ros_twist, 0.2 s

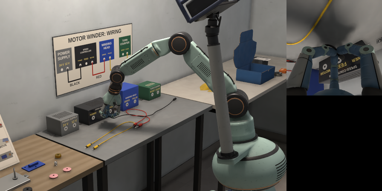R 564 222 846, 31 -2 -95, 87 42 27, 2, tips 0 -3 132, 12 8 133, -9 6 131. Base. Camera -852 1686 1616, 60 -74 -31, -78 -63 0

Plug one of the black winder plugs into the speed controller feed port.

twist: {linear: {x: 0.019, y: 0.107, z: -0.046}, angular: {x: 0.01, y: 0.00, z: 0.27}}
gripper: {position: 0.000}
thumb: {thumb_x: 0.000, thumb_y: 0.000, thumb_z: 0.000}
index: {index_x: 0.000, index_y: 0.000, index_z: 0.000}
middle: {middle_x: 0.000, middle_y: 0.000, middle_z: 0.000}
cmd_vel: {linear: {x: 0.000, y: 0.000}, angular: {z: 0.00}}
